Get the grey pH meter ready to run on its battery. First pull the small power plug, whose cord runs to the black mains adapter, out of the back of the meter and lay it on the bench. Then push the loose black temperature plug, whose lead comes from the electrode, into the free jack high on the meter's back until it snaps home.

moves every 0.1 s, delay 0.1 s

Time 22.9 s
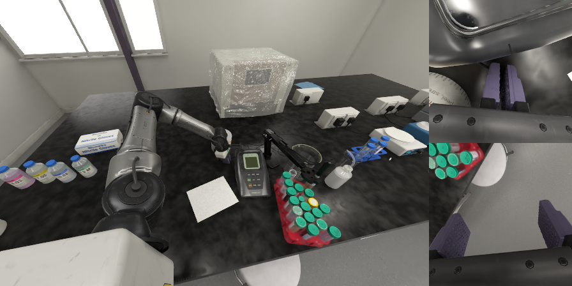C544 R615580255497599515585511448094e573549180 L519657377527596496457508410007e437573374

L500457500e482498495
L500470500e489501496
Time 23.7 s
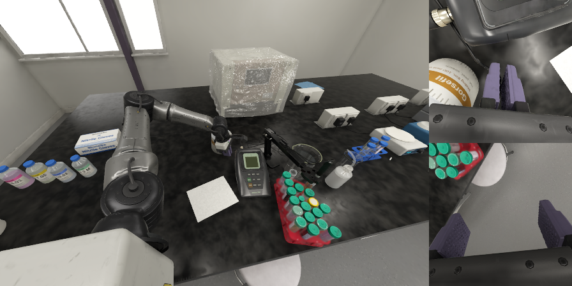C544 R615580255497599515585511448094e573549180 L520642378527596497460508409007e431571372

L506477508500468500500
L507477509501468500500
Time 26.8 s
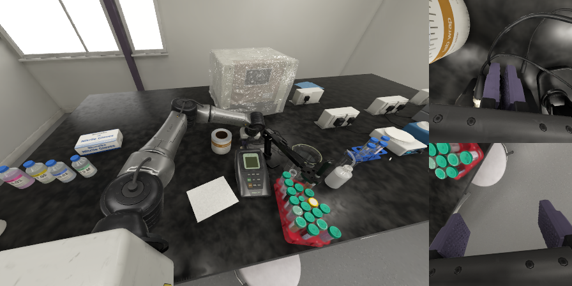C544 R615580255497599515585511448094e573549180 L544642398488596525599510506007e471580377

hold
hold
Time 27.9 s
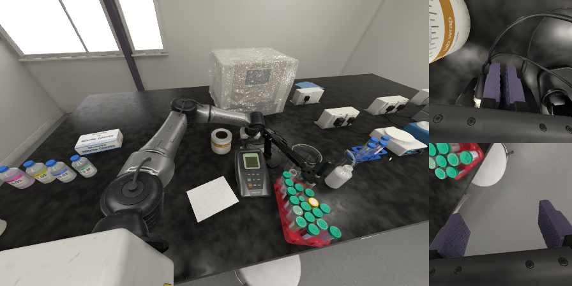C544 R615580255497599515585511448094e573549180 L544642398488596525599510506007e471580377

hold
hold
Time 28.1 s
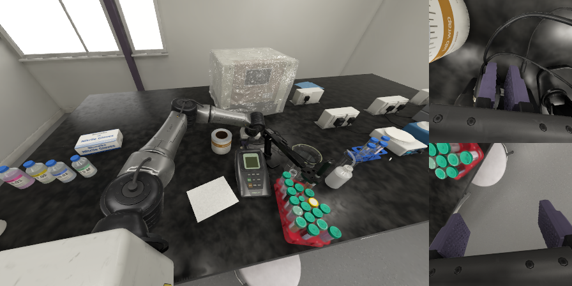C544 R615580255497599515585511448094e573549180 L544642398488596526599510506013e471580377

L500500502
L500500504
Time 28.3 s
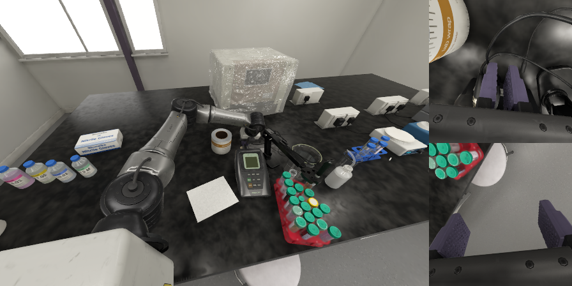C544 R615580255497599515585511448094e573549180 L544642398488596526599510506013e471580377

L500497507
L499493508
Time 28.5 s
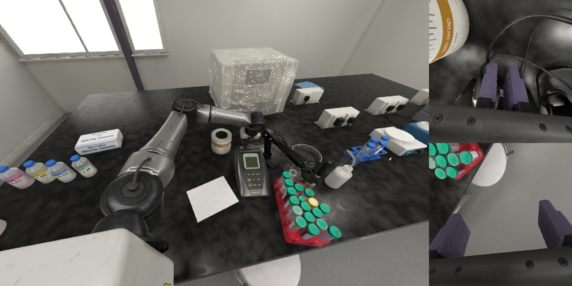C544 R615580255497599515585511448094e573549180 L544642399488596526599510506013e471580377

L499484507
L500476506499500500540
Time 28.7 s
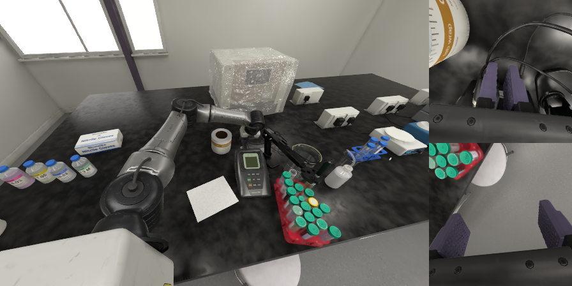C544 R615580255497599515585511448094e573549180 L544641400488596526599510506013e471580377

L500471506497500500540
L499470507495500500540
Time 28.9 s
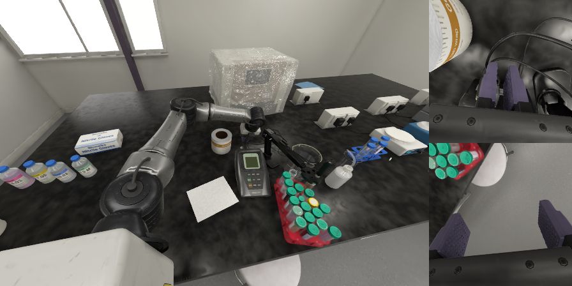C544 R615580255497599515585511448094e573549180 L544636402488596525599510506013e470579377

L498469507494500500540
L498469508493500500540
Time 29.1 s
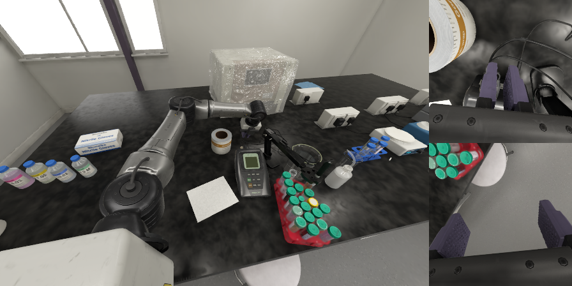C544 R615580255497599515585511448094e573549180 L544630403488597522599511506015e470578377

L498470508493500500540
L499472507494500500540
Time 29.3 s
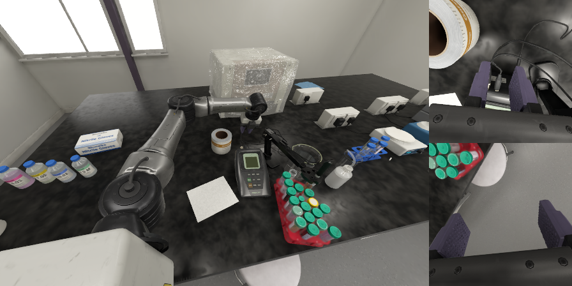C544 R615580255497599515585511448094e573549180 L543622405489598516599511505038e470576377

L499482504496500500540
L500494501498500500540
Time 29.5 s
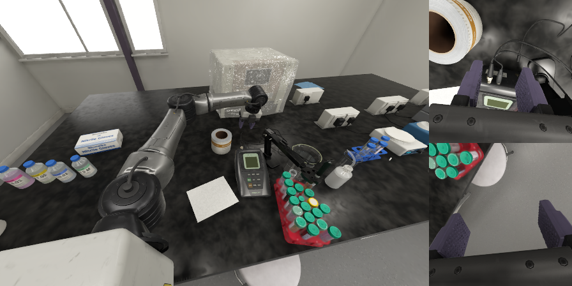C544 R615580255497599515585511448094e573549180 L543617406489599512599511505051e470575377

L500500500500500500534
hold
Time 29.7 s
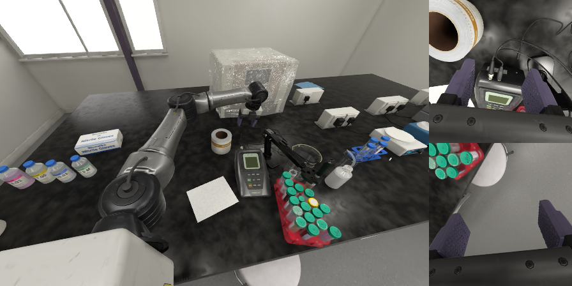C544 R615580255497599515585511448094e573549180 L543615407489599511599511504074e471575377

hold
hold
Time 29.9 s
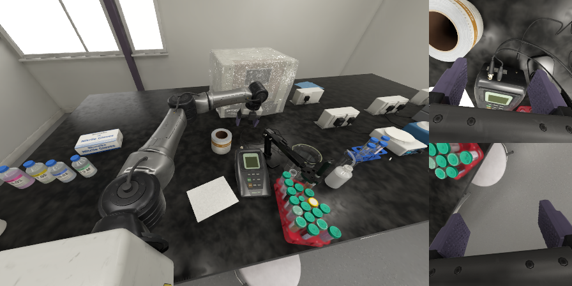C544 R615580255497599515585511448094e573549180 L543615407489599511599511504087e471575377

hold
hold
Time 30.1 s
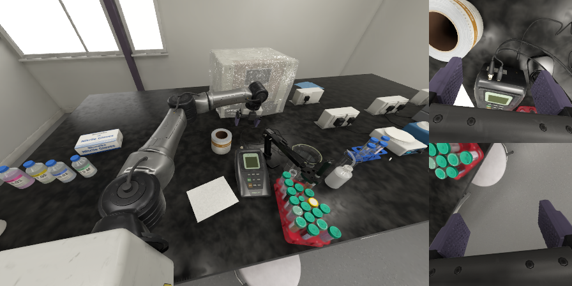C544 R615580255497599515585511448094e573549180 L543615407489599511599511505094e471575377

hold
hold
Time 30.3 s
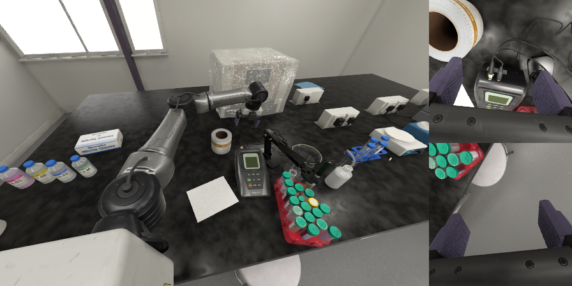C544 R615580255497599515585511448094e573549180 L543615407489599511599511505094e471575377

hold
hold
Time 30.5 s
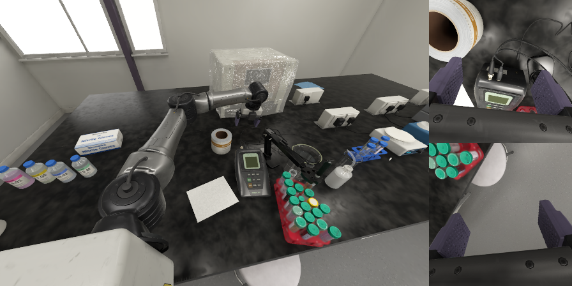C544 R615580255497599515585511448094e573549180 L543615407489599511599511505094e471575377

hold
hold
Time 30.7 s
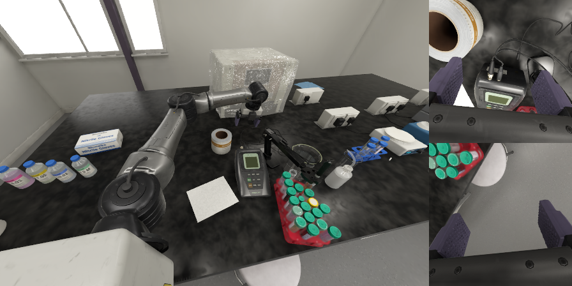C544 R615580255497599515585511448094e573549180 L543615407489599511599511505094e471575377

done
